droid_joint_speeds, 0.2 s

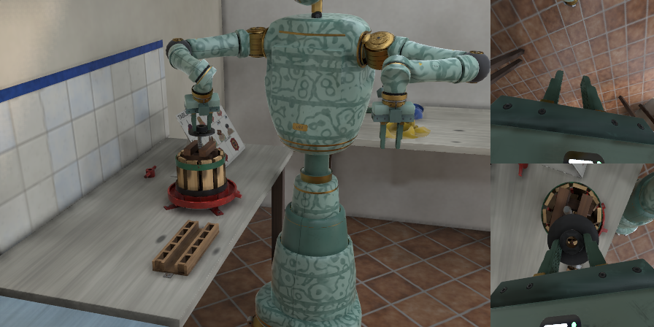R joints 91 39 -95 100 -136 133 146, 412 -239 306, -25 -27 -93, -72 69 0, 39. L joints 60 83 -57 122 125 -114 104, 342 394 326, -1 0 -100, -48 88 0, 32. Torso joints 451. Base. Camera 1781 845 821, -78 -52 -35, -55 84 -2

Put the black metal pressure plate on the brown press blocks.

[-0.02, 0.17, 0.00, 0.21, -0.01, -0.01, 0.05, 1.00, 0.00, 0.01, 0.00, 0.01, 0.00, 0.00, 0.01, 0.71, 0.000, 0.000, 0.000, 0.00]
